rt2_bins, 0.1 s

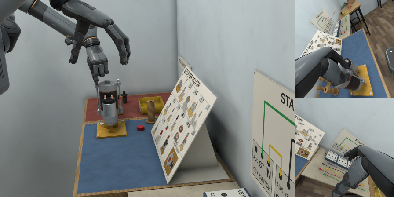R 502 -220 1285, 0 0 -100, 100 0 0, 96, tips 17 -13 122, 29 106 123, 6 107 125, -18 107 121. L 357 418 1063, 1 0 -100, -53 84 -1, 3, tips 17 -32 123, 24 -58 125, 6 -44 75, -13 -40 67. Base. Camera 675 -1080 1461, -7 95 -31, 100 6 -5

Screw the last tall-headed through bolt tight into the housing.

0 128 128 128 128 128 128 0 128 128 128 128 128 128 128 128 128 128 128 128 128 128 128 128 128 105 255 129 122 125 127 133 124 128 128 128 128 128 127 128 128 128
